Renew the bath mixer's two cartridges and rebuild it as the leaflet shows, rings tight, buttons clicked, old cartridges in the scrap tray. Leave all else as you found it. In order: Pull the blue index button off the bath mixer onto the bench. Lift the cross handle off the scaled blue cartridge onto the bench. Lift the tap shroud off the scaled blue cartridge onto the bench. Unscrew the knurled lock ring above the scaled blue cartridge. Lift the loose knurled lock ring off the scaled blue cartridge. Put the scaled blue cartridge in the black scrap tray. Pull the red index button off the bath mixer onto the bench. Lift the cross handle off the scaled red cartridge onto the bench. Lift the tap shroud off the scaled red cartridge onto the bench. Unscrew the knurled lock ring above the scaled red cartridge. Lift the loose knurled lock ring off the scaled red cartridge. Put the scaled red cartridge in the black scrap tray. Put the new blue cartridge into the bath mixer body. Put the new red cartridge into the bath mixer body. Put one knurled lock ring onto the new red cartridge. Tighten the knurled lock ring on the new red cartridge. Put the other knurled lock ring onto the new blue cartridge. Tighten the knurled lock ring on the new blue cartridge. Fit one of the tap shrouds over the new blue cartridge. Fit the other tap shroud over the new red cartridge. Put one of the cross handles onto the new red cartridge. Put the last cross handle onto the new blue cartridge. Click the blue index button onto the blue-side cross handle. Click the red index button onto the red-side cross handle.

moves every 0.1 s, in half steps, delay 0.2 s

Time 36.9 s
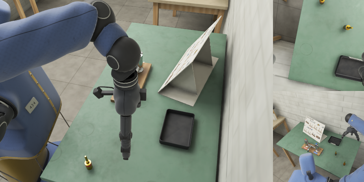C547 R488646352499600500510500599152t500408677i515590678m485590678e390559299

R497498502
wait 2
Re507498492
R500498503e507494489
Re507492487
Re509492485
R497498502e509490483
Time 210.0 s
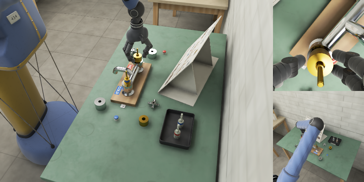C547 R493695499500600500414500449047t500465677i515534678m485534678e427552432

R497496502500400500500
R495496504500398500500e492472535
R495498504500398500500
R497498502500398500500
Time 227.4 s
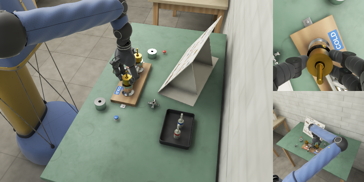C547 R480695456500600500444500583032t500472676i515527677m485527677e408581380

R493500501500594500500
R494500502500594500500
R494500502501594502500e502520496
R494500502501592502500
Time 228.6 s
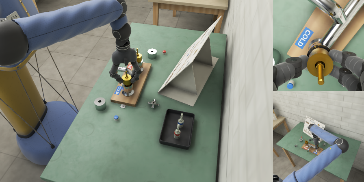C547 R479695456500600500600500508032t500473676i515528677m485527677e408585379

R495500504500510500500
hold
hold
Rt500515495i500488497m500487496e501498502
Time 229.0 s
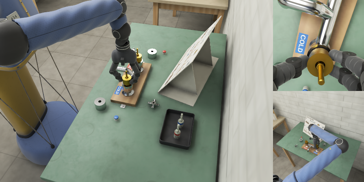C547 R479695456500600500600500491032t500473676i515528677m485527677e408585379

Rt500503500i500498500m500498500e501490504
R497500502500498500500t500499500i500501500m500501500e499484506
R497500502500490500500t500497500i500502500m500502500e498482507
R497502502500458500500t500496500i500503500m500503500e498482507
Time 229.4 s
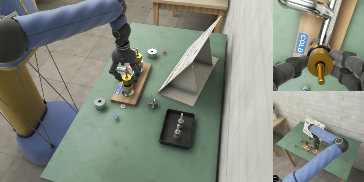C547 R479695456500600500600500492035t500471676i515530678m485529678e408582379

R498500501500424500500
R498494501500410500500i500502500m500502500
R498494501498408501500t500498500i500501500e501486507
R500496500498406501500t500498500
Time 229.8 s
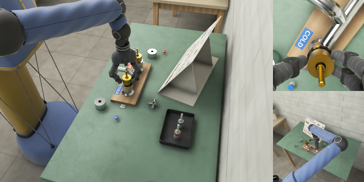C547 R479695456500600500592500540042t500468676i515533678m485532678e407579381

R501498502499406498500e499482508
R501496502499408498500t500499500m500501500
R498496501500408500500t500499500
R501498502500406500500i500501500e501486507
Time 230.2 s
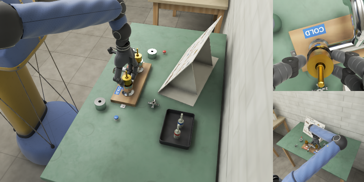C547 R479695456500600500543500590045t500466676i515533678m485533678e407574383

R501498502499408498500e501494504
R501496504499414498500
R500498503498414501500
R500496503498410501500e503484510
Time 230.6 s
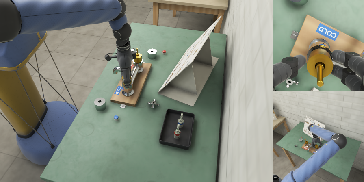C547 R480695456500600500475500597046t500465676i515534678m485534678e407572384

R500496503500408500500
R501496504499408498500e499480511
R499498506499406498500
R498496504500406500500e500480513
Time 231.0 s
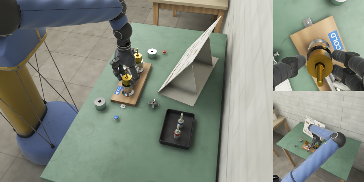C547 R480695456500600500418500557046t500465676i515534678m485534678e407567387

R498496504500404500500
R498496504499402498500
R499496506499404498500e501478517
R498496504500404500500
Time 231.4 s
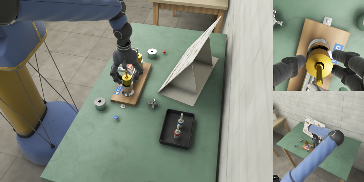C547 R480695456500600500401500487046t500465676i515534678m485534678e407562390

R497496505500402500500
R497496502500402500500e499478518
R497496502499404498500
R497496505499404498500
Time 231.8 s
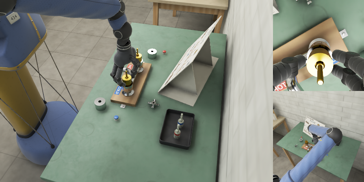C547 R480695457500600500437500423046t500465676i515534678m485534678e407556394

R497496502500402500500e502478522
R497498502500402500500
R495498504499402498500
R496496501499402498500e500474526
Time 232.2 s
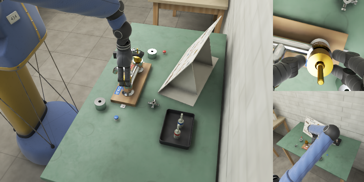C547 R479695457500600500507500400046t500465676i515534678m485534678e406550399

R496496501498426501500
R497496502500466500500
hold
R500498500500500500500
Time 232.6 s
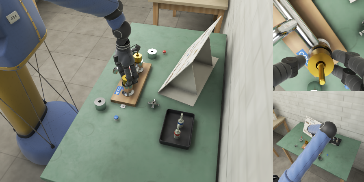C547 R479695457500600500556500417046t500465676i515534678m485534678e406545403

hold
hold
Rt500507500i500492500m500496500e503514490
R497496502500502500500t500509500i500490500e503520485
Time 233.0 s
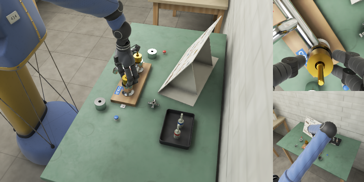C547 R479695457500600500557500418046t500465676i515534678m485534678e406545403

Rt500504500i500495500m500496500e503516488
R498498504500508500500t500499500i500501499m500495500
R498498504500544500500i500502499m500499500
R500498503500580500500t500510497i500491498m500494498
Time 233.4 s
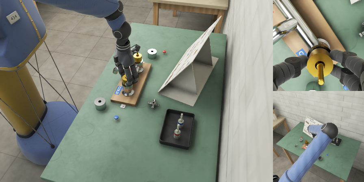C547 R479695457500600500554500416038t500470677i515530678m485530678e406547401

R500498503500594500500t500521494i500482496m500485496e507530479
R500498503500598500500t500527489i500477493m500480493
R500498503500598500500t500526490m500481494
R501498502500598500500i500478493m500481494e505530481
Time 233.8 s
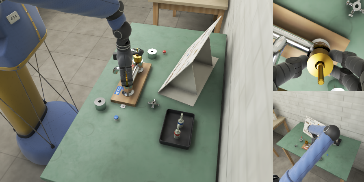C547 R479695457500600500489500401032t500473676i515528678m485528677e406553396

R500498500500598500500
R500498500500598500500
R500498500500598500500e502528480
R497498500500598500500
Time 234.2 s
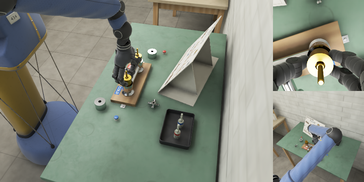C547 R480695457500600500424500435032t500473676i515528678m485527677e407559392

R497498500500598500500
R497498500502596499500e501528482
R497498500502596499500
R497498500501596502500
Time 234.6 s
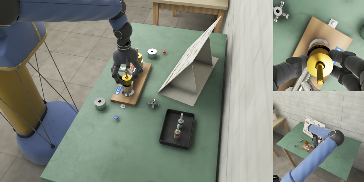C547 R480695456500600500400500504032t500473676i515527678m485527677e407565388

R497498500501594502500e503526488
R494498499500594500500
R494498499500594500500
R494498499500594500500e501522489
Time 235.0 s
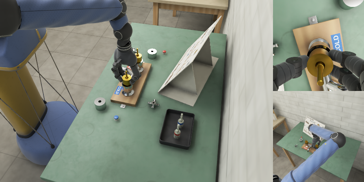C547 R480695456500600500429500570032t500473676i515527678m485527677e407570385

R494498502500592500500
R494498502500592500500
R494498502500594500500e501524489
R494498502500594500500
